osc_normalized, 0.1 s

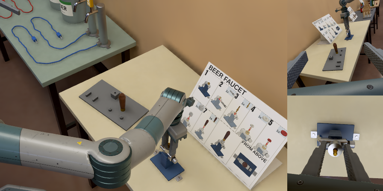R 662 -439 122, 0 0 -100, -10 -100 0, 40. L 408 357 329, 43 -89 -16, -90 -42 -9, 128. Base. Camera 143 -991 1209, 40 55 -73, 81 -59 0

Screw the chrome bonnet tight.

[0.002, -0.006, -0.002, -0.002, 0.001, 0.306, 0.38, 0.000, 0.000, 0.000, 0.000, 0.000, 0.000, -1.00, 0.000, 0.000, 0.000]
